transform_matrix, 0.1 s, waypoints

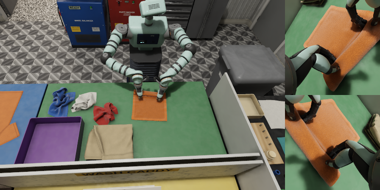R 580 -85 827, -39 4 -92, 92 5 -39, 13, tips 13 26 104, 18 52 105, 4 52 105. L 601 64 826, -39 5 -92, -88 26 39, 17, tips 13 -25 104, 18 -54 105, 3 -54 105. Base. Camera 1381 -171 1953, -58 8 -81, 6 100 5
right matrix: -0.029 0.921 -0.388 0.580 0.998 0.050 0.044 -0.085 0.060 -0.386 -0.921 0.827; gripper: 0.013; thumb: 0.013 0.026 0.104; index: 0.018 0.052 0.105; middle: 0.004 0.052 0.105
left matrix: -0.256 -0.882 -0.395 0.601 -0.965 0.258 0.050 0.064 0.057 0.394 -0.917 0.826; gripper: 0.017; thumb: 0.013 -0.025 0.104; index: 0.018 -0.054 0.105; middle: 0.003 -0.054 0.105
base: 0.000 0.000 0.000

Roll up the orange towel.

right matrix: -0.033 0.948 -0.317 0.580 0.998 0.046 0.034 -0.085 0.047 -0.315 -0.948 0.827; gripper: 0.017; thumb: 0.013 0.024 0.104; index: 0.018 0.054 0.105; middle: 0.004 0.055 0.105
left matrix: -0.261 -0.911 -0.318 0.602 -0.964 0.263 0.039 0.063 0.048 0.316 -0.947 0.825; gripper: 0.019; thumb: 0.013 -0.023 0.104; index: 0.018 -0.055 0.105; middle: 0.003 -0.055 0.105
